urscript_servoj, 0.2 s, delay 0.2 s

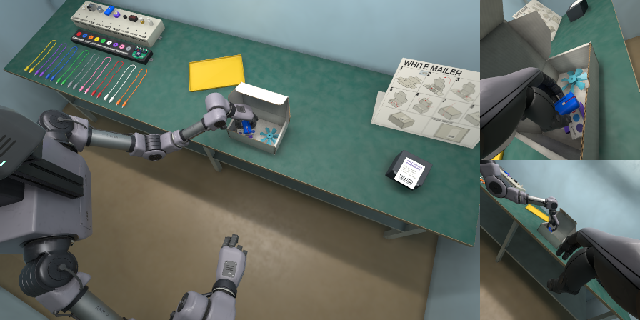R joints 26 47 116 94 -85 -29, 492 -282 252, 13 28 -95, 39 87 31, 51, tips 16 14 124, 23 79 125, 5 80 125, -11 40 66, -27 38 59. L joints 36 -3 77 0 -75 -4, 674 242 73, 3 0 -100, -100 8 -3, 32, tips 15 -22 124, 23 -70 125, 5 -69 125, -12 -43 56, -28 -40 50. Torso joints 469. Base. Camera 591 -352 1109, 1 39 -92, 96 -26 -10
servoj([0.4523, 0.8273, 2.0331, 1.6377, -1.4810, -0.5045]) # right
rq_move(120) # right
set_thumb([0.016, 0.014, 0.124]) # right
set_index([0.023, 0.079, 0.125]) # right
set_middle([0.005, 0.080, 0.125]) # right
set_ring([-0.011, 0.040, 0.066]) # right
set_little([-0.027, 0.038, 0.059]) # right
servoj([0.6361, -0.0450, 1.3422, 0.0029, -1.3069, -0.0660]) # left
rq_move(170) # left
set_thumb([0.015, -0.022, 0.124]) # left
set_index([0.023, -0.070, 0.125]) # left
set_middle([0.005, -0.069, 0.125]) # left
set_ring([-0.012, -0.043, 0.056]) # left
set_little([-0.028, -0.040, 0.050]) # left
set_torso([0.469])
set_base([0.000, 0.000, 0.0000])

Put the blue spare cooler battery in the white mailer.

servoj([0.4534, 0.8257, 2.0320, 1.6374, -1.4822, -0.5044]) # right
rq_move(119) # right
set_thumb([0.016, 0.014, 0.125]) # right
set_index([0.024, 0.079, 0.125]) # right
servoj([0.6316, -0.0345, 1.2548, 0.0132, -1.2408, -0.0690]) # left
rq_move(209) # left
set_thumb([0.016, -0.037, 0.121]) # left
set_index([0.022, -0.062, 0.123]) # left
set_middle([0.005, -0.062, 0.123]) # left
set_little([-0.027, -0.039, 0.051]) # left
set_base([0.000, 0.000, 0.0001])
